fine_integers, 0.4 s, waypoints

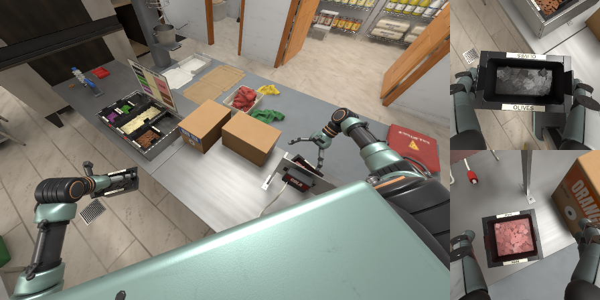R 372 -521 1042, -10 49 -87, 98 20 0, 126, tips 0 -89 136, 12 88 137, -12 88 138. L 501 349 1090, 50 -1 -87, -2 -100 0, 126, tips 0 83 140, 12 -80 142, -12 -82 141. Base. Camera 121 -23 1689, 53 -17 -83, -31 -95 0
37193,-52081,104224,-17113,-20906,-4591,12610,0,-8949,13624,1152,8820,13728,-1152,8800,13775,50094,34884,109046,30338,-299,8095,12610,0,8301,14040,1151,-8035,14200,-1152,-8226,14102,0,0,0

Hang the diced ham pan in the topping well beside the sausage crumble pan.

33179,-54766,99703,-15861,-21832,-4074,12610,0,-8967,13611,1151,8753,13797,-1151,8775,13790,50068,34884,109117,30341,-301,8099,12610,0,6100,14872,1151,-6487,14782,-1152,-6295,14873,-8,3,-1
